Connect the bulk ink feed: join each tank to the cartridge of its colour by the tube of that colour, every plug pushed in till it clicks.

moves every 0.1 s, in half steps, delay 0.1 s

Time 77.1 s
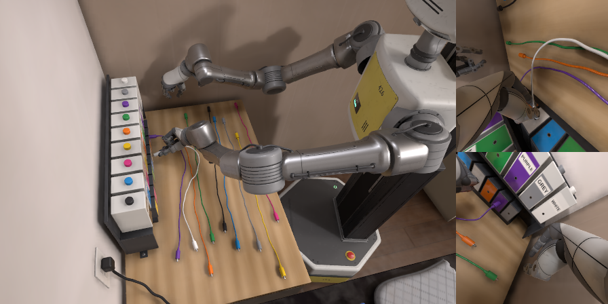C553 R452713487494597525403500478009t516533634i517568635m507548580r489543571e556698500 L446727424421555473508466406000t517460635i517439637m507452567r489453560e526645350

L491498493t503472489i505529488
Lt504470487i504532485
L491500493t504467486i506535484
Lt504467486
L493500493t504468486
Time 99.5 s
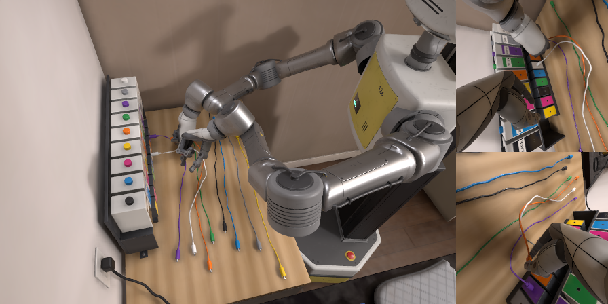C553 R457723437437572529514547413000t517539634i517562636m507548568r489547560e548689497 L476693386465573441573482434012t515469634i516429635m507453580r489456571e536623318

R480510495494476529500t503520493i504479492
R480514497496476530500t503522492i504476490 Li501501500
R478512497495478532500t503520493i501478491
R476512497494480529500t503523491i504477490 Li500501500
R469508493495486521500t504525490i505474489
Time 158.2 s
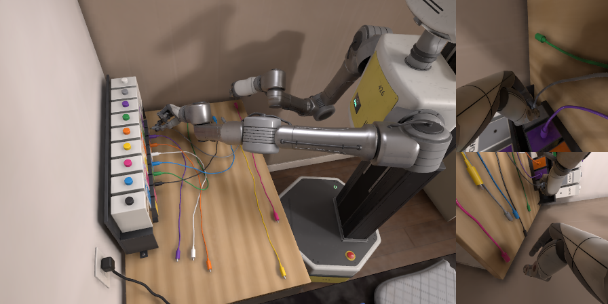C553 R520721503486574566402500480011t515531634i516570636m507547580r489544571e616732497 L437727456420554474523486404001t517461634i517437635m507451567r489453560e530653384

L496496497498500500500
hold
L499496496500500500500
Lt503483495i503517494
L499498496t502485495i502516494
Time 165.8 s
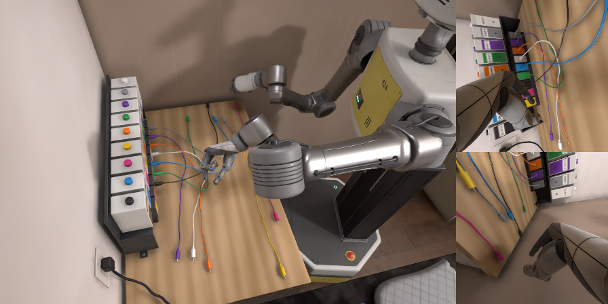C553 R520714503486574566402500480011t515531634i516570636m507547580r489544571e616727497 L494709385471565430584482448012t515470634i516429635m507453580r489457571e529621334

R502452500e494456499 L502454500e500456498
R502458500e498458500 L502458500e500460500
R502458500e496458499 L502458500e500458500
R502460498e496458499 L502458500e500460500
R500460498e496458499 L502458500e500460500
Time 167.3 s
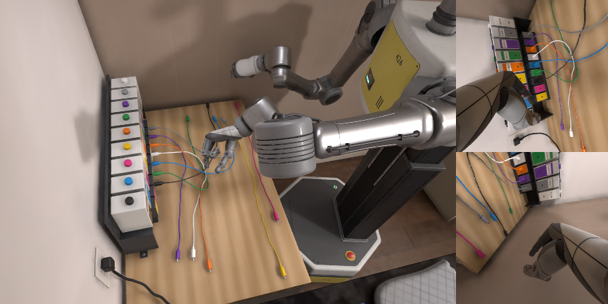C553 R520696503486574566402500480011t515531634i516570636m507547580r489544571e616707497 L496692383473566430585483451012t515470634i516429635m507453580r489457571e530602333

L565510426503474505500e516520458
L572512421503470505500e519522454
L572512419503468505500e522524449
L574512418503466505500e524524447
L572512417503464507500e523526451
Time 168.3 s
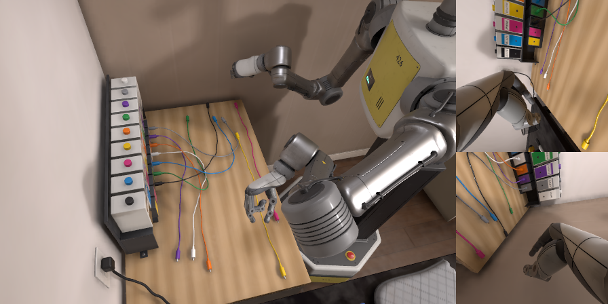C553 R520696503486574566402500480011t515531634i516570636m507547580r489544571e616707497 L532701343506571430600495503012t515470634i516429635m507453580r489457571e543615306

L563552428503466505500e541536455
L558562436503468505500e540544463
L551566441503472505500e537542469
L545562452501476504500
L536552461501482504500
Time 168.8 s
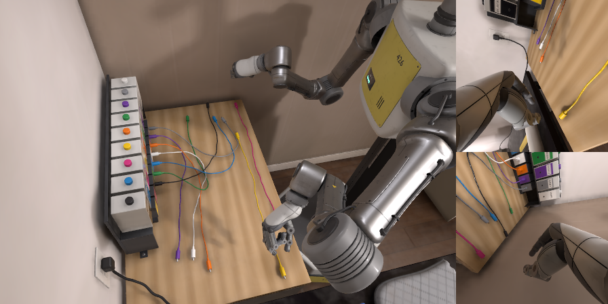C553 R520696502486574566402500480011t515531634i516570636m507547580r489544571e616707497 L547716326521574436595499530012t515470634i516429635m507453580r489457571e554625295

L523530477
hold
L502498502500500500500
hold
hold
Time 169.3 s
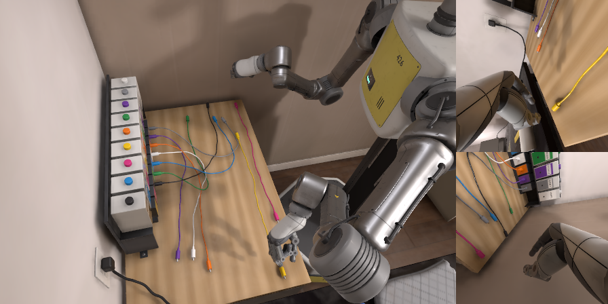C553 R520696502486574566402500480011t515531634i516570636m507547580r489544571e616707497 L551722321524575438593500536012t515470634i516429635m507453580r489457571e557630292

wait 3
L502498502
hold
L502498502
hold
hold
L504526501486504496500
L504552501473510492500e468560554
L504568503465514489500e462574571
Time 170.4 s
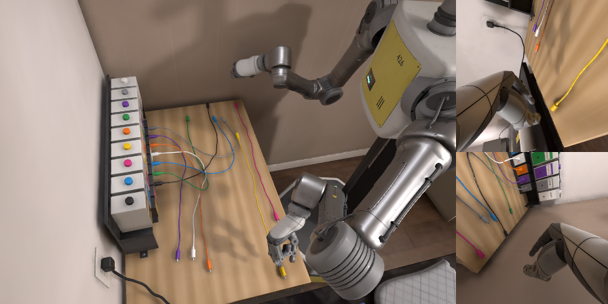C553 R520696502486574566402500480011t515531634i516570636m507547580r489544571e616707497 L552725321524570433594500534012t515470634i516429635m507453580r489457571e556632294

L502564502467514489500e461564577
L504556503479510493500e473550561
L502542502490504499500e487532536
L504522501e498516514
L502506500500500500500e499504504
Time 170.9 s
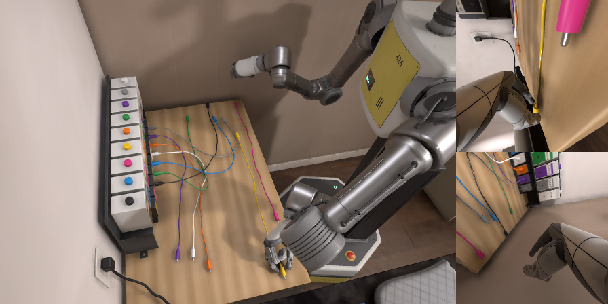C553 R520696503486574566402500480011t515531634i516570636m507547580r489544571e616707497 L552739321522554419596500527012t515470634i516429635m507453580r489457571e549647309

L502498500
hold
L502498500t500498500
L502500500t501495500i500504500
hold
L502500500t501495500i501504500
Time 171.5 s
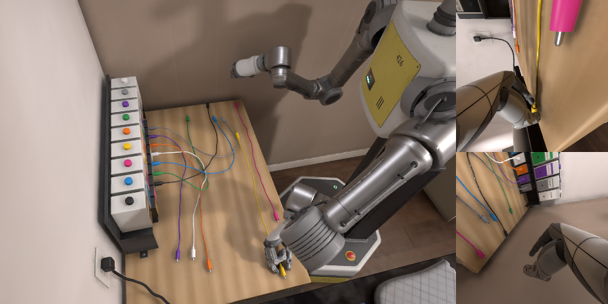C553 R520696503486574566402500480011t515531634i516570636m507547580r489544571e616707497 L552739321522554419596500527009t516468634i516430635m507453580r489457571e549647310

Lt501495500i501505500
Lt501495500i501505500
Lt501494500i501506500
Lt501493500i501507500
L502500500t501492499i501508499
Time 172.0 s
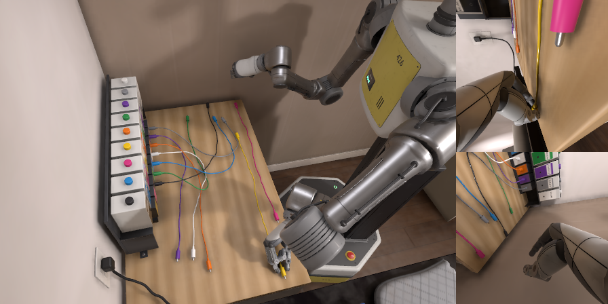C553 R520696503486574566402500480011t515531634i516570636m507547580r489544571e616707497 L552739321522554419596500527003t516464635i517435636m507453580r489457571e549647310

L498488502t501495499i501505499
L493472503t502485495i503514495m500500499r500500499
L489450507500504500500t503476490i504523490m500500496r500500497e479456503
L486432510498510498500t502480492i503519492e465438515
L477418519497522495500t501484494i502517494m500500497r500500497e454420528
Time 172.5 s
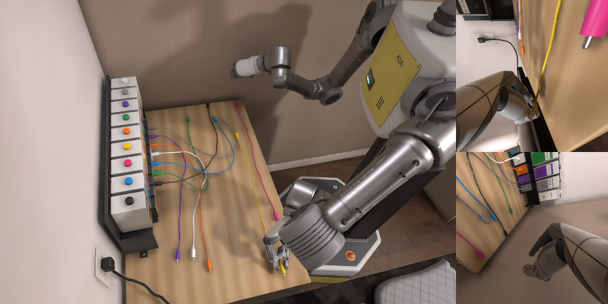C553 R520696502486574566402500480011t515531634i516570636m507547580r489544571e616707497 L550732322521555419597500525000t517461635i517437636m507453577r489456569e548643309

L470414528495532493500t502481493i503519493m500500497r500500497e455418532
L458424540495536491500t503478492i504522491m500500497r500500497e460426539
L449442549493538491500t503475490i505525489m500500497r500500497e464438543
L442462554493538491500t502477492i503523491m500500497r500499497e467450548
L439476556495538493500t503475491i504524490m500500497r500499497
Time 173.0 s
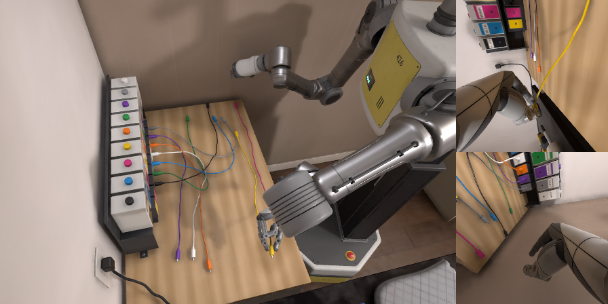C553 R520696502486574566402500480011t515531634i516570636m507547580r489544571e616707497 L539714331499551414600494496000t517461635i517437636m507453573r489456564e537624317

L441486556495538493500t503473489i505527488m500500497r500499497e484478530
L444494555495540491500t503470487i506530486m500499497r500499498e497494508
L444498553495540491500t503471487e503498490
L444500551497540493500t503471487r499498499e506500487
L446504551497540493500t503471487m500499499e508506485
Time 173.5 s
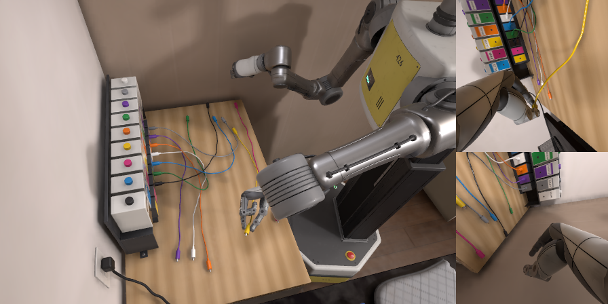C553 R520696503486574566402500480011t515531634i516570636m507547580r489544571e616707497 L522712345474547416592485463000t517460635i517437636m507452568r489455561e534619323

L446506551497540492500t503471488e511506479
L445506549497540492500t503471488e514508476
L443506548497540492500t503471488e514506474
L443508546497540492500t503471488e514506476
L441510546497540492500t503471488e516510474
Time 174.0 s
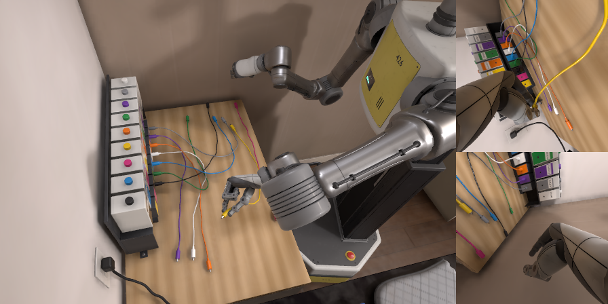C553 R520696503486574566402500480011t515531634i516570636m507547580r489544571e616707497 L508713357452547426575478438000t517460635i517437636m507451568r488453560e536620319

L437512546497540493500t503471488e516512472
L433512543497542493500t503471488e518514470
L426516540497542492500t503471488e518518474
L419518533497540492500t503471488e508508489
L413528518497540492500t503471488
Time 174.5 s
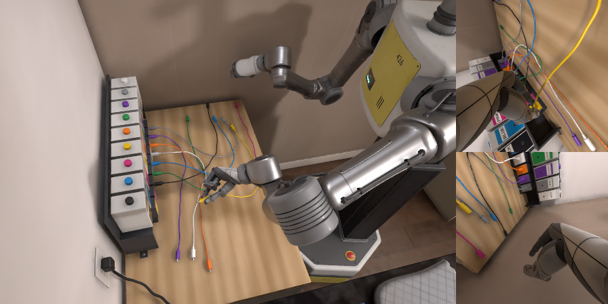C553 R520696503486574566402500480011t515531634i516570636m507547580r489544571e616707497 L490716369432548444547470417000t517460635i517437636m507451568r488453560e539623313

L406534505499538492500t503471488
L409538487499528494500t503471488
L416534478501514496500t503471488e501528508
L428524478500506498500t503471488e496526516
L444512484t503471488
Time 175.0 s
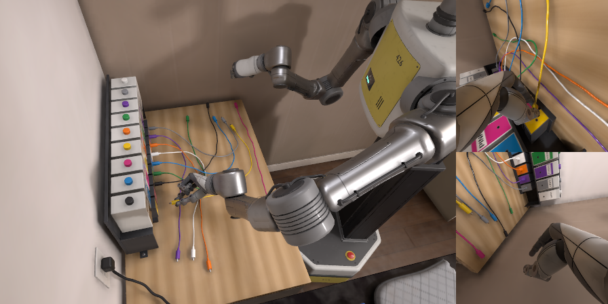C553 R520696502486574566402500480011t515531634i516570636m507547580r489544571e616707497 L465726370423551462522465409000t517460635i517437636m507451568r488453560e539626315

L469504492t503471488
Lt503471488
Lt502478492i504523490
L502496500t501486495i503516494
Lt501486495
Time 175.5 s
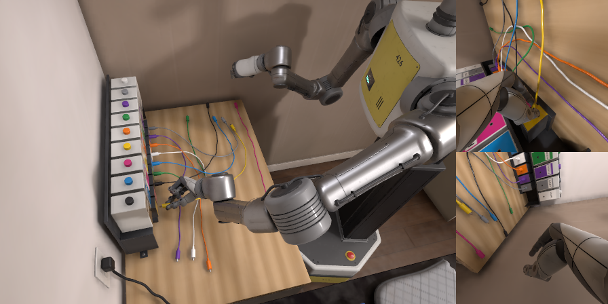C553 R520696502486574566402500480011t515531634i516570636m507547580r489544571e616707497 L459727369423551462522466409001t517461635i517437636m507451568r488453560e539629316

L496496499t501486495
L494496499502500500500t501485495
L492496499t501485495
L494496497t501485495i502515495
L492496497t501485495
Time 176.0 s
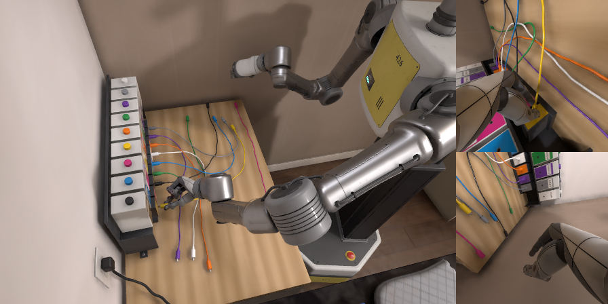C553 R520696502486574566402500480011t515531634i516570636m507547580r489544571e616707497 L457727368423551463522466408001t516462635i518437636m507451568r488453560e539629316

L492496497t501485495
L490496497t501485495
L489496494t501482494i502518493
L491496495t502480493i503521491
Lt502477492i504524490
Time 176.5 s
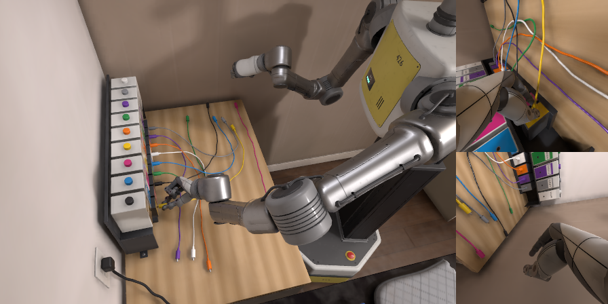C553 R520696503486574566402500480011t515531634i516570636m507547580r489544571e616707497 L456726368423552463521466408001t517461635i517437636m507451568r488453560e539630316

Lt503474490i505526489
Lt503471488i505528487
Lt504470487i506529486
L491496495t504465484i507535482
L489496494t505464483i507536481
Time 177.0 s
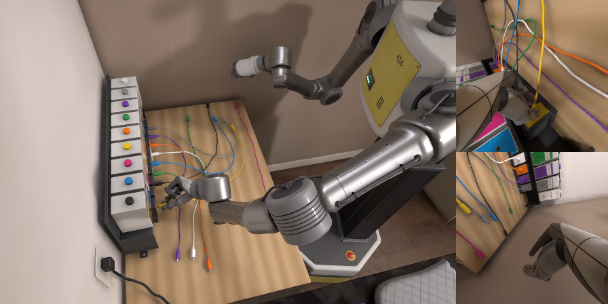C553 R520696503486574566402500480011t515531634i516570636m507547580r489544571e616707497 L456726368423552463521466408000t517461634i518437636m507451568r488453560e539630316

L487494492t504463482
L483494490t504463482i507536480
L481494489t504464482
L479494489t504464482
L479492489t505463482i507536481
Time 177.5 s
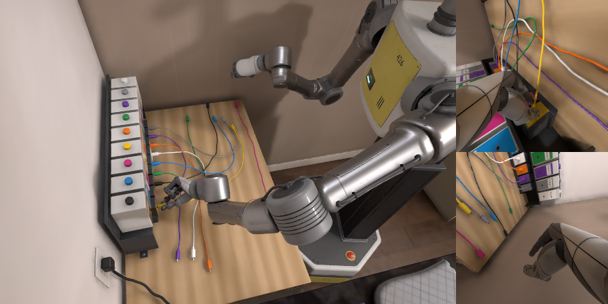C553 R520696503486574566402500480011t515531634i516570636m507547580r489544571e616707497 L455726368423552464521466408000t517460634i518437636m507451568r488453560e539630316

Lt505464482
Lt505464482
Lt505464482
Lt505464482
L489496492t502481493i503520492
L500500498t500501500i500501500
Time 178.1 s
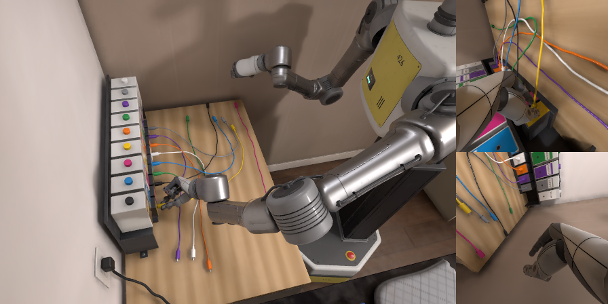C553 R520696503486574566402500480011t515531634i516570636m507547580r489544571e616707497 L455726368423552464520466408000t517460634i517437636m507451568r488453560e539630316

L506502501i501500500
L506502501i500499500
Lt500499500
Lt500500499i500500499
L506496503t500504499i500496499m500500501
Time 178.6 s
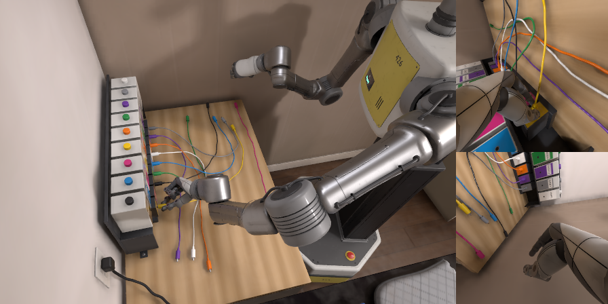C553 R519696502486574566402500480011t515531634i516570636m507547580r489544571e616707497 L456727368423551463522466408003t516463635i517435636m507451568r488453560e539630316

L512498504t499506499i499495499m500499504r500502505
L518500505t499504500i499496500m500502507r500501505
L520502505i499500500m500502508r501501506
L516502504i500502500r501501506
Lm499499504
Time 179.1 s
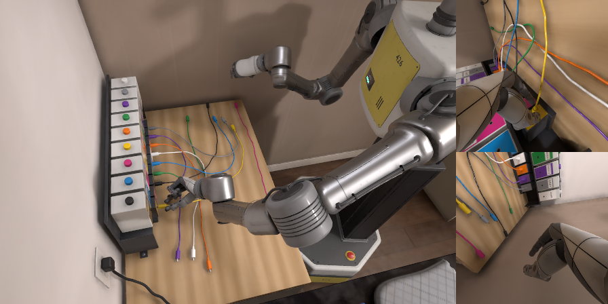C553 R520696503486574566402500480011t515531634i516570636m507547580r489544571e616707497 L459727369423551463522466408010t516468634i516430635m507453576r489455566e539630315

Lm499500502r500501504
Lt500499500m500500502r500501502
Lm500500502
L502498500t500498500i500503500m500500502
L502500500t500497500i500504500
L502502500t500497500i500504500
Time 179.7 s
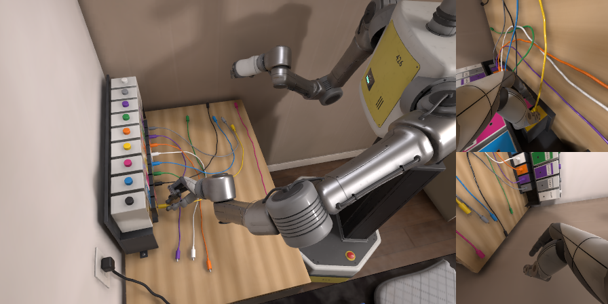C553 R520696503486574566402500480011t515531634i516570636m507547580r489544571e616707497 L459727369423551463522466408008t516467634i517432635m507453579r489456571e540630315

Lt500497500i500505500
Lt501497500i501505500
Lt501497500i501505500
Lt501497500i501505500
Lt500497500i500505500
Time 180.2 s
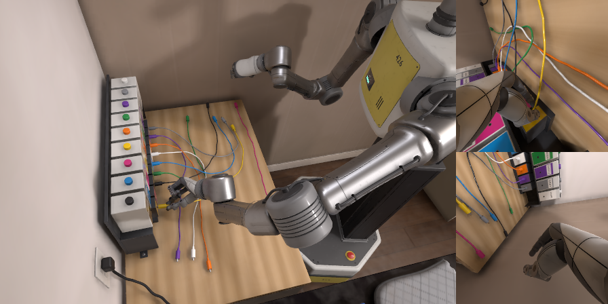C553 R520696503486574566402500480011t515531634i516570636m507547580r489544571e616707497 L459728369423551463522466408000t516462634i517439636m507453580r489456571e540631315

L500496500t500501500i500501499
L496494497t500495499i501506498m500500499r500500499
L492492497t501490497i502510496m500500497r500500497
L490492497t501487497i502513496m500500496r500500497
L490492497t501488497r500500497
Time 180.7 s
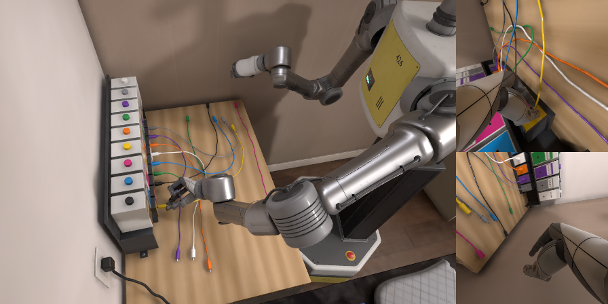C553 R520696503486574566402500480011t515531634i516570636m507547580r489544571e616707497 L459728369423552463521466408000t517461634i518442635m507453579r489456570e540631315

Lt501488497m500500497r500500497
Lt501487496m500500497r500500497
Lt501487496i502512496m500500497r500500497
Lt501487496m500500497r500499497
L490496501t502487496m500500497r500499497e492498513
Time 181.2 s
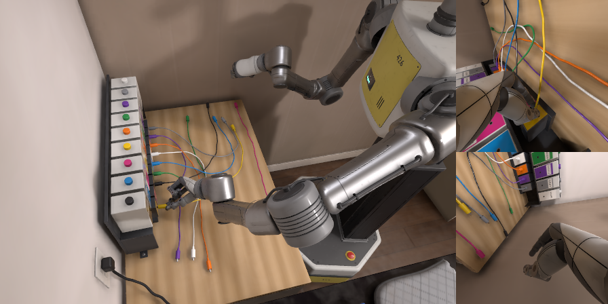C553 R520696503486574566402500480011t515531634i516570636m507547580r489544571e616707497 L459727368423552463521466408000t517461635i518444636m507453574r489456565e540630315

L489498505t501486496m500500497r500499497e492498515
L487498504e497502510
L486496498t501486496i501513495m500499497r500499498
L483494493
L481494491
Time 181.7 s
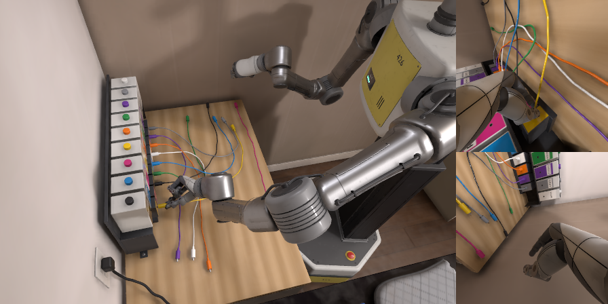C553 R520696503486574566402500480011t515531634i516570636m507547580r489544571e616707497 L458727370423552463521466408000t517461635i518443636m507452569r489455561e539630317

L477494491
L475494488
L473494488
hold
hold
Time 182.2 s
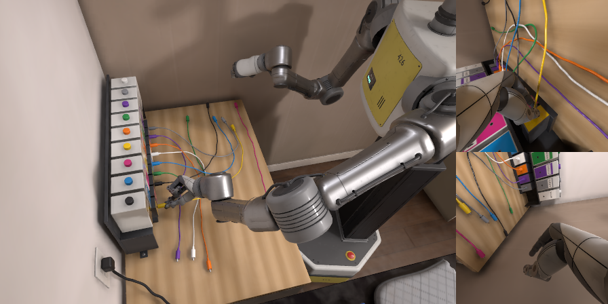C553 R520696503486574566402500480011t515531634i516570636m507547580r489544571e616707497 L458727369423552463521466408000t517461635i518443636m507452568r489454560e539630317

L472496486
L470496484
hold
hold
L487496494
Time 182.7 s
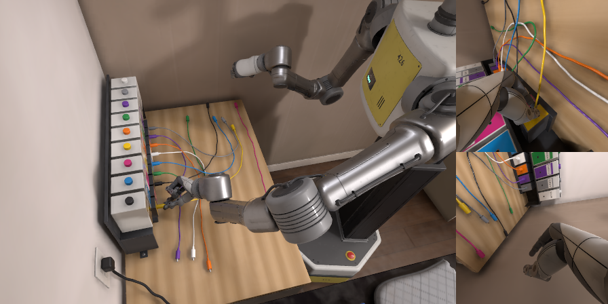C553 R520696503486574566402500480011t515531634i516570636m507547580r489544571e616707497 L457727369423553463521466408000t517460635i518443636m507452568r489454560e539630317

L496498499
L508500503
L515502508
L515502508
L513502506
